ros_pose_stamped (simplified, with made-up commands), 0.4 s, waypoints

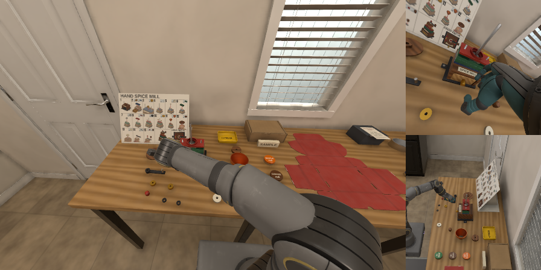R 384 269 130, 7 16 -98, 92 -40 0, 26, tips 13 13 91, 13 66 92, 6 37 62. Base. Camera 25 165 571, 78 5 -63, 6 -100 0
pose: {position: {x: 0.3839, y: 0.2686, z: 0.1298}, orientation: {x: -0.832, y: -0.547, z: -0.075, w: 0.049}}
gripper: {position: 0.0263}
thumb: {thumb_x: 0.0128, thumb_y: 0.0128, thumb_z: 0.0914}
index: {index_x: 0.0131, index_y: 0.0664, index_z: 0.0922}
middle: {middle_x: 0.0056, middle_y: 0.0369, middle_z: 0.0620}
base: {forward: 0.0000, left: 0.0000, turn_left: 0.000}

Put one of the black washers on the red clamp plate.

pose: {position: {x: 0.2899, y: 0.3259, z: 0.0584}, orientation: {x: -0.906, y: -0.423, z: -0.021, w: 0.010}}
gripper: {position: 0.0210}
thumb: {thumb_x: 0.0128, thumb_y: 0.0144, thumb_z: 0.0907}
index: {index_x: 0.0135, index_y: 0.0616, index_z: 0.0912}
middle: {middle_x: 0.0056, middle_y: 0.0369, middle_z: 0.0630}
base: {forward: 0.0000, left: 0.0001, turn_left: 0.000}
